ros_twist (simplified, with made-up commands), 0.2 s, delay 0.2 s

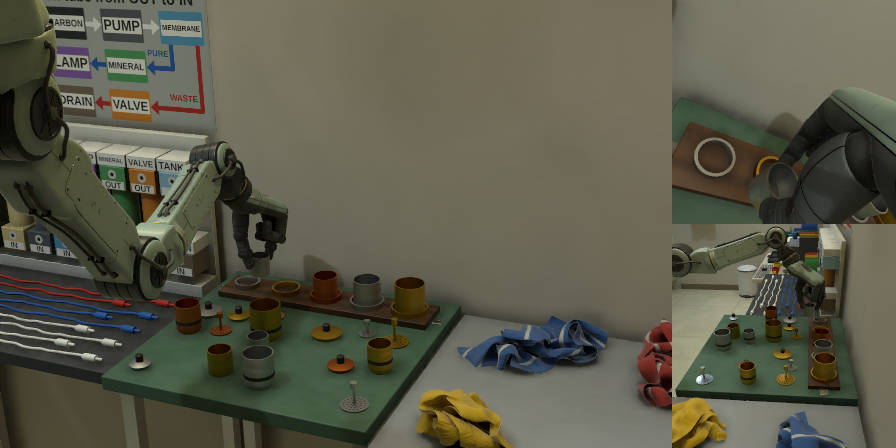R 748 247 107, -1 -1 -100, 100 -1 -1, 20, tips 19 28 149, 20 81 150, 8 54 76, -13 51 67. Base. Camera -595 -1107 895, 71 61 -36, 64 -77 -4

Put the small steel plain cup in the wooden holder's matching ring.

twist: {linear: {x: 0.034, y: 0.096, z: -0.089}, angular: {x: 0.01, y: 0.01, z: 0.14}}
gripper: {position: 0.005}
thumb: {thumb_x: 0.000, thumb_y: 0.000, thumb_z: 0.000}
index: {index_x: 0.000, index_y: 0.000, index_z: 0.000}
middle: {middle_x: 0.000, middle_y: 0.000, middle_z: 0.000}
ring: {ring_x: 0.000, ring_y: 0.000, ring_z: 0.000}
cmd_vel: {linear: {x: 0.000, y: 0.000}, angular: {z: 0.00}}
